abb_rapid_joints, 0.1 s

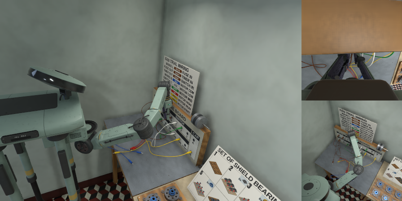R joints 36 111 -73 78 -83 109 -135, 798 33 176, 15 -12 -98, -1 -99 12, 11. Torso joints 529. Base. Camera 186 -874 867, 40 79 -46, 90 -42 7
MoveAbsJ [36.0,111.0,-73.3,78.4,-83.1,108.5,-135.1], vmax, fine, tool0;
g_MoveTo 10.8;
Set_torso [529.1];
Set_base [0.0,0.0,0.0];

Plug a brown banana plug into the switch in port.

MoveAbsJ [36.2,111.0,-73.3,78.7,-84.5,106.7,-135.1], vmax, fine, tool0;
g_MoveTo 0.0;
Set_base [0.1,0.0,0.0];
